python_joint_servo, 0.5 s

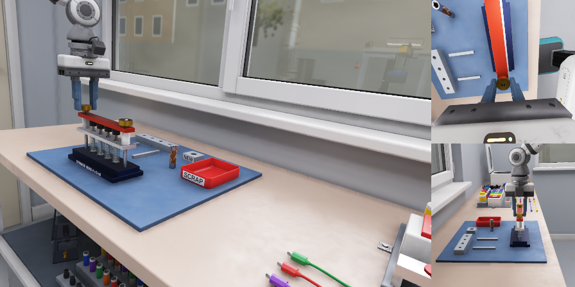R joints 20 8 118 0 53 -107, 451 -143 157, 0 0 -100, -100 6 -1, 29. Torso joints 429. Base. Camera 68 -847 284, 78 57 -26, 61 -79 10
arm.servo_j([0.350, 0.143, 2.064, -0.003, 0.928, -1.862])
arm.gripper.move(0.029)
torso.move(0.429)
base.move(0.000, 0.000, 0.000)

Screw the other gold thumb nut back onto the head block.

arm.servo_j([0.354, 0.143, 2.065, 0.007, 0.926, -0.739])
arm.gripper.move(0.000)
